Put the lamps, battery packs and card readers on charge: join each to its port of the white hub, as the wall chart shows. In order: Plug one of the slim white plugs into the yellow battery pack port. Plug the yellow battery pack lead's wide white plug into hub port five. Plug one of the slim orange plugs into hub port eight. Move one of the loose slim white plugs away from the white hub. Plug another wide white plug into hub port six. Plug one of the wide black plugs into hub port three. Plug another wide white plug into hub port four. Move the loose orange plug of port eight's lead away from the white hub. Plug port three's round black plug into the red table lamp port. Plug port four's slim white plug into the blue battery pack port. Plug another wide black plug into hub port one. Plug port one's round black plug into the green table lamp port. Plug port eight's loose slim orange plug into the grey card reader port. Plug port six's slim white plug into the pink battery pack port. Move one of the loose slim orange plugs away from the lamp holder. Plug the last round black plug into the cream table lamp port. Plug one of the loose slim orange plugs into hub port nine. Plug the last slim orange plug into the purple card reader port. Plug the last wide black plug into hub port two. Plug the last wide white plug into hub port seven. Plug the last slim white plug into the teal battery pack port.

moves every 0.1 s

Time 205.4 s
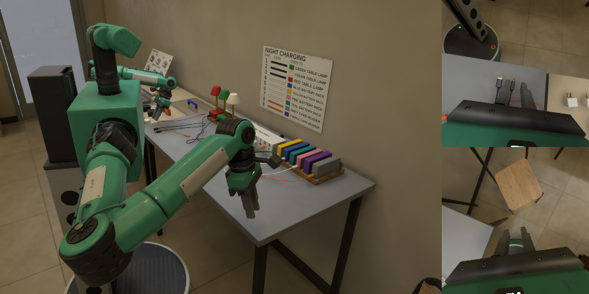C527 R524626415524597490459500409025e447601358 L415663663457587474448500586023e348595663

L498504500500501500500
hold
hold
hold
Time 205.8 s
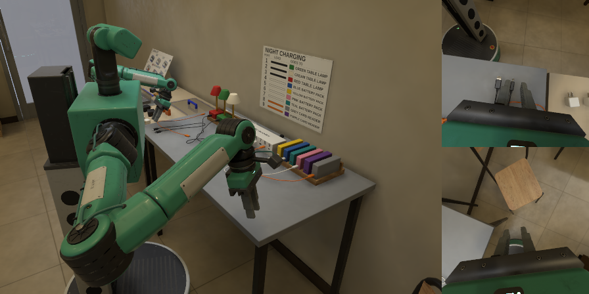C527 R524626415523597490459500409025e447602358 L414664663457587474449500586023e348594663

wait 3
L500500500
hold
hold
L499500499
hold
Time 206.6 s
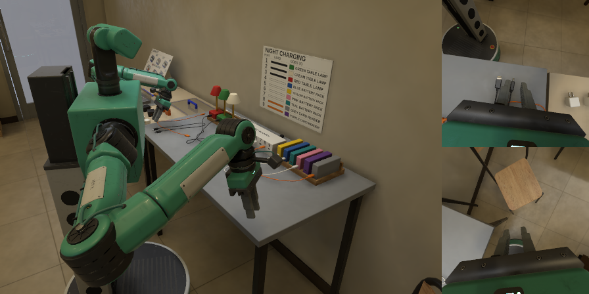C527 R524626415523597490459500409025e447602358 L414664663457587474449500586023e348594663

hold
L502506500
L504513500
L504520500
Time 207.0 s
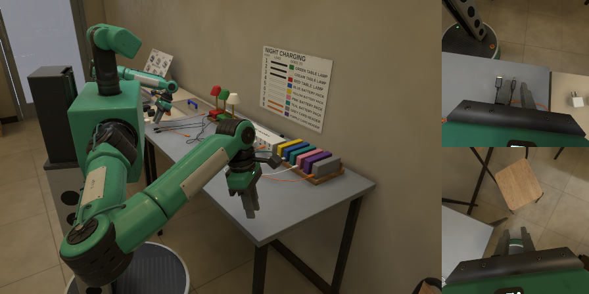C527 R524626415523597490459500409025e447602358 L416668663457586474449500586023e350594664

L503524500500501500500
L501522500
L500516500
L499508500
